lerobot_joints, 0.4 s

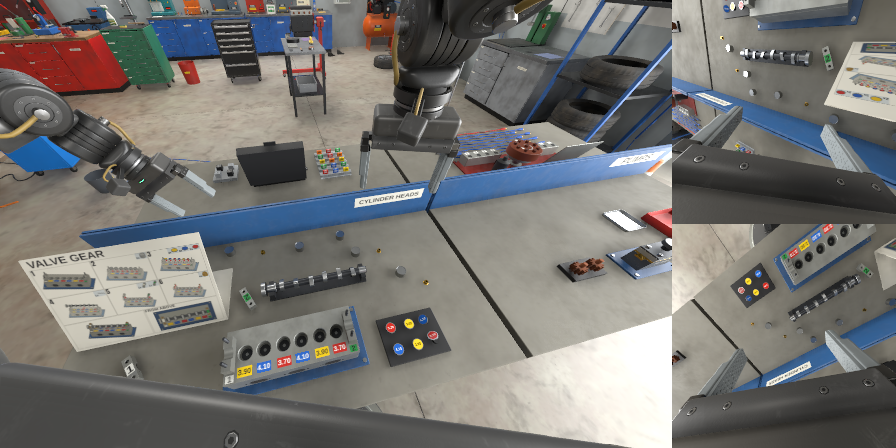R joints 154 0 -138 107 -27 50 -162, 453 -66 490, 0 0 -100, 0 100 0, 110. L joints 102 70 -92 98 -76 27 136, 501 407 352, 13 -50 -86, -16 84 -52, 110. Torso joints 909. Base. Camera 129 8 737, 66 7 -75, 11 -99 0
{"right_j1.pos": 153.8, "right_j2.pos": -0.1, "right_j3.pos": -138.1, "right_j4.pos": 106.7, "right_j5.pos": -27.1, "right_j6.pos": 49.9, "right_j7.pos": -162.5, "right_grip.pos": 100, "left_j1.pos": 102.3, "left_j2.pos": 69.6, "left_j3.pos": -91.9, "left_j4.pos": 98.3, "left_j5.pos": -75.7, "left_j6.pos": 27.5, "left_j7.pos": 136.2, "left_grip.pos": 100, "t1.pos": 909.5, "forward.pos": 0.0, "left.pos": 0.0, "turn_left.pos": 0.0}

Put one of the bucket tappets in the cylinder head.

{"right_j1.pos": 153.9, "right_j2.pos": -0.1, "right_j3.pos": -138.1, "right_j4.pos": 106.7, "right_j5.pos": -27.1, "right_j6.pos": 50.0, "right_j7.pos": -162.5, "right_grip.pos": 100, "left_j1.pos": 116.5, "left_j2.pos": 59.3, "left_j3.pos": -110.8, "left_j4.pos": 93.9, "left_j5.pos": -75.6, "left_j6.pos": 23.6, "left_j7.pos": 131.5, "left_grip.pos": 100, "t1.pos": 908.4, "forward.pos": 0.2, "left.pos": 0.0, "turn_left.pos": 0.0}
